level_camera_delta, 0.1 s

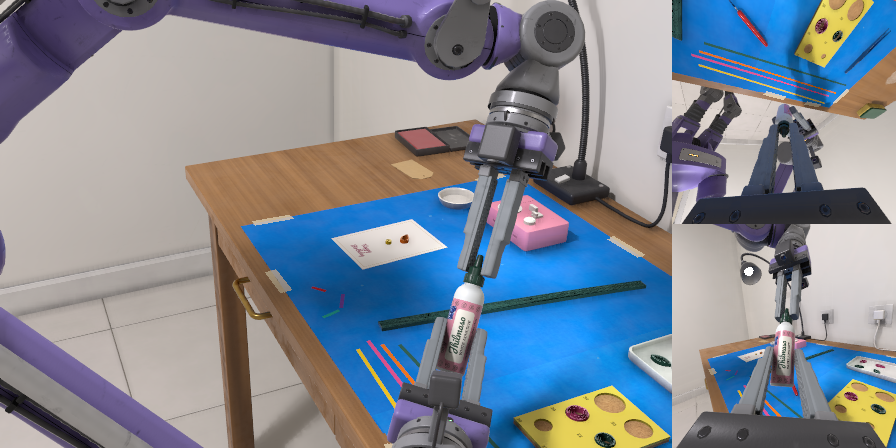R 122 457 628, 27 -11 96, 95 17 -25, 29. L 144 399 673, -29 81 -52, 80 -10 -60, 15. Camera 1339, 0 47 88, 100 0 0

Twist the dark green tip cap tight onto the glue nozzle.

R501500500502495503495 L500500499485540474499
